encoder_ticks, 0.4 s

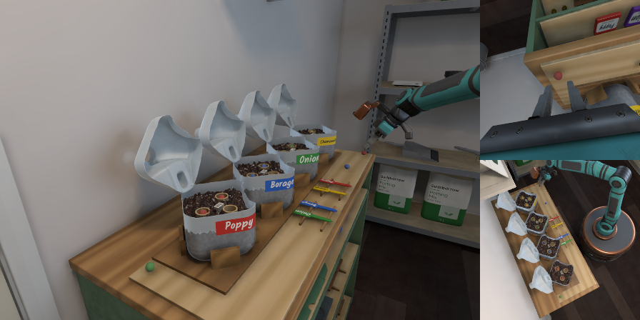R joints 38 4 106 36 54 -74, 674 -338 56, 55 18 -82, -32 95 0, 29. Camera 124 787 436, 73 -59 -36, -64 -77 -2
2477,2095,3256,2461,2665,1205,29

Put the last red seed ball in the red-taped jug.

2470,2109,3276,2475,2634,1186,29
